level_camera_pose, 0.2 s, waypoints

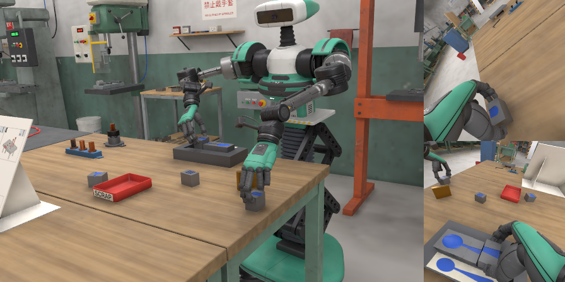R -64 367 1487, 40 90 -20, -59 8 -81, 43, tips 14 16 124, 24 74 125, 6 75 125, -10 43 55, -22 42 51. L 93 404 1001, 1 100 0, 55 -1 83, 56, tips 15 -11 125, 24 -83 126, 6 -80 125, -10 -40 66, -22 -39 60. Base. Camera 444, -1 25 97, 100 5 0
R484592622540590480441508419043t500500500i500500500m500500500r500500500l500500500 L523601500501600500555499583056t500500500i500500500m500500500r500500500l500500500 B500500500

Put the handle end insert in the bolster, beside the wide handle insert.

R484593622535590475440501420029t505545484i497477494m500480493r500499500l501500501 L523602500501600500555499583048t500496500i500505500m500505500
